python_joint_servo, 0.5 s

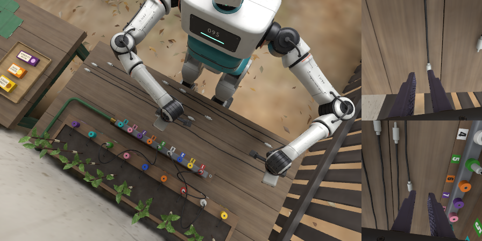R joints 91 7 -96 79 -96 100 -16, 486 -60 109, 5 -30 -95, 100 -4 7, 24. L joints 64 69 -63 97 -115 100 -61, 457 489 103, 3 30 -95, -99 -9 -6, 24. Torso joints 335. Base. Camera 632 154 1040, -20 -13 -97, -50 86 -2
right.servo_j([1.586, 0.127, -1.671, 1.380, -1.681, 1.749, -0.273])
right.gripper.move(0.024)
left.servo_j([1.121, 1.199, -1.096, 1.688, -2.013, 1.741, -1.065])
left.gripper.move(0.024)
torso.move(0.335)
base.move(0.000, 0.000, 0.000)

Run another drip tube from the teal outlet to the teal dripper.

right.servo_j([1.556, 0.117, -1.849, 1.431, -1.671, 1.712, -0.274])
left.servo_j([1.066, 1.210, -1.220, 1.673, -2.144, 1.662, -1.095])
